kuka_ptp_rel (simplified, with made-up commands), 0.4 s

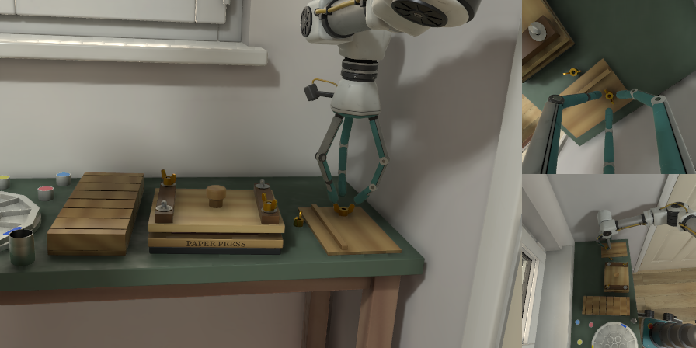R joints 35 61 -48 86 67 -80 73, 523 -512 45, 0 1 -100, 57 -82 -1, 34, tips 0 -23 200, 20 12 200, -20 12 199. Torso joints 444. Base. Camera -451 -381 380, 95 2 -30, 4 -100 5

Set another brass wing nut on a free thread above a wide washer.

PTP_REL {A1 -0.11, A2 -0.38, A3 -0.36, A4 -0.38, A5 -0.67, A6 0.33, A7 -0.35}
GRIP(33.9)
